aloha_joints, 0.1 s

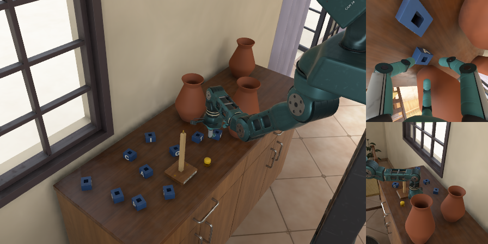R joints 32 34 59 4 -97 49, 505 -327 76, 9 -56 -82, 14 -81 57, 60, tips 0 -38 153, 33 19 153, -33 19 152. Torso joints 832. Base. Camera -46 841 1094, 42 -67 -61, -82 -56 5
[0.550, 0.602, 1.030, 0.066, -1.697, 0.861, 0.40, 0.000, -0.038, 0.153, 0.033, 0.019, 0.153, -0.033, 0.019, 0.152, 0.832, 0.000, 0.000, 0.000]

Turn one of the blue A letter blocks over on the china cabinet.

[0.552, 0.607, 0.986, 0.069, -1.655, 0.867, 0.40, 0.000, -0.038, 0.153, 0.033, 0.019, 0.153, -0.032, 0.019, 0.152, 0.832, 0.000, 0.000, 0.000]
